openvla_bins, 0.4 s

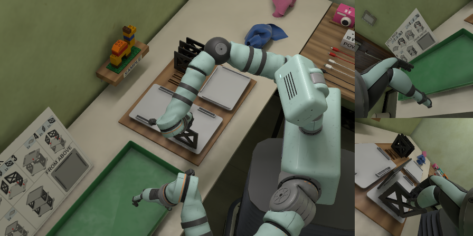R 27 36 1613, 5 52 85, 55 -73 42, 2, tips 12 33 104, 17 47 105, 3 48 105. L -73 262 1324, -1 58 82, 98 18 -12, 81, tips 13 10 103, 18 -89 104, 3 -90 105. Base. Camera 1478, 1 -58 -82

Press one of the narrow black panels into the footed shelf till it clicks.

128 128 127 128 128 128 13 126 114 133 128 138 132 128 133 130 128 128 128 128 128 128 255 128 128 128 128 128 128 128 128 128 128 128 128
